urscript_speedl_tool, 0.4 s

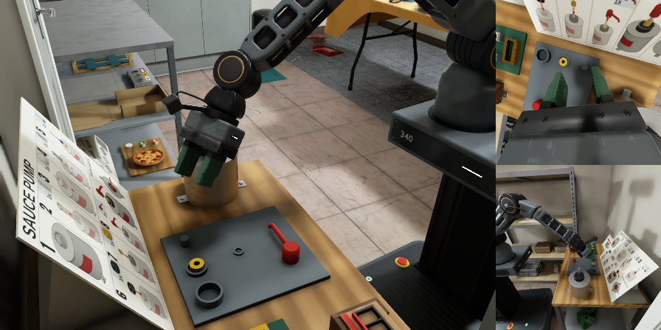R -100 417 631, -42 78 -47, -75 0 66, 42. Camera 577, -1 54 84, 100 2 0

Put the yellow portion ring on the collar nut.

speedl(in_tool([0.021, -0.091, 0.146, 0.02, 0.49, -0.02]), a=5)
rq_move(142)
